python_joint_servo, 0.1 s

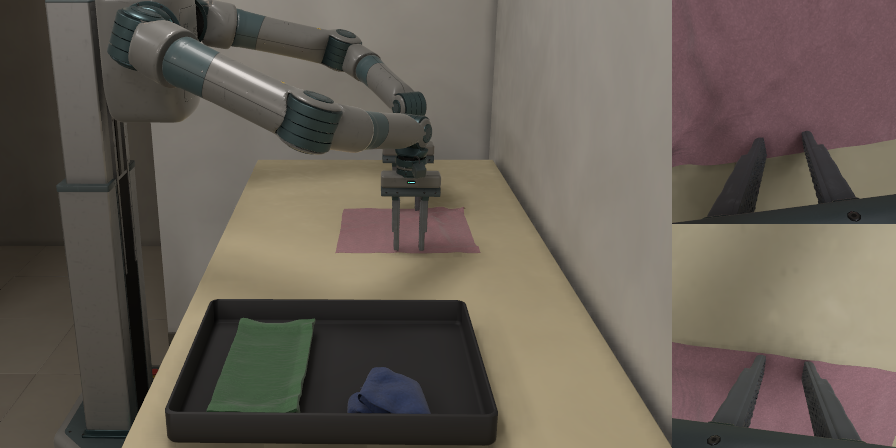R joints 70 33 -90 89 -106 79 -32, 634 -187 18, 0 0 -100, -100 1 0, 44. L joints 77 23 -101 83 80 -73 -28, 645 107 16, -1 1 -100, -100 0 1, 44. Torso joints 764. Base. Camera 518 -1888 653, -3 94 -33, 100 3 -1
right.servo_j([1.230, 0.576, -1.573, 1.546, -1.858, 1.380, -0.564])
right.gripper.move(0.044)
left.servo_j([1.347, 0.396, -1.764, 1.442, 1.393, -1.277, -0.482])
left.gripper.move(0.044)
torso.move(0.764)
base.move(0.000, 0.000, 0.000)

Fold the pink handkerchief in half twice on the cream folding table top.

right.servo_j([1.221, 0.572, -1.576, 1.539, -1.865, 1.370, -0.566])
left.servo_j([1.337, 0.394, -1.766, 1.433, 1.385, -1.268, -0.483])
base.move(0.000, 0.000, 0.001)
